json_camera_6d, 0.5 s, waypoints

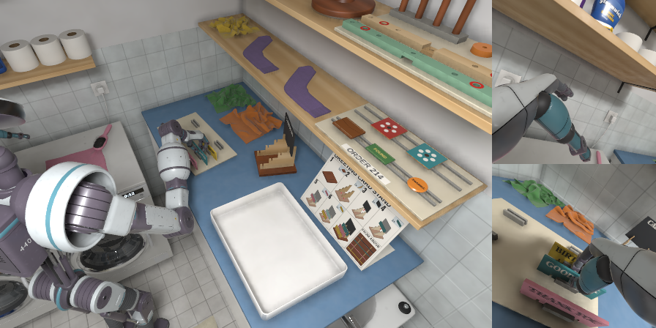R -263 -77 1653, 5 67 74, 82 -46 35, 4, tips 21 54 152, 30 75 155, 5 82 155. L -1072 -181 1434, 58 -27 77, 63 75 -21, 119, tips 21 14 152, 30 -130 154, 6 -130 154. Base. Camera 1201, 0 -69 -72
{"right": {"position": [-0.263, -0.077, 1.653], "rotation": [-0.574, -0.590, 0.568, 0.817, -0.457, 0.351], "gripper": 0.004, "thumb": [0.021, 0.054, 0.152], "index": [0.030, 0.075, 0.155], "middle": [0.005, 0.082, 0.155]}, "left": {"position": [-1.072, -0.181, 1.434], "rotation": [0.521, -0.603, -0.604, 0.629, 0.749, -0.205], "gripper": 0.119, "thumb": [0.021, 0.014, 0.152], "index": [0.030, -0.130, 0.154], "middle": [0.006, -0.130, 0.154]}, "base": [0.000, 0.000, 0.000]}

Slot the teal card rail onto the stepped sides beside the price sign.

{"right": {"position": [-0.264, -0.101, 1.628], "rotation": [-0.575, -0.589, 0.567, 0.816, -0.458, 0.353], "gripper": 0.000, "thumb": [0.023, 0.065, 0.147], "index": [0.030, 0.065, 0.152], "middle": [0.005, 0.083, 0.155]}, "left": {"position": [-1.072, -0.181, 1.434], "rotation": [0.521, -0.603, -0.603, 0.629, 0.750, -0.206], "gripper": 0.119, "thumb": [0.021, 0.013, 0.152], "index": [0.030, -0.130, 0.154], "middle": [0.006, -0.130, 0.154]}, "base": [0.000, 0.000, 0.000]}
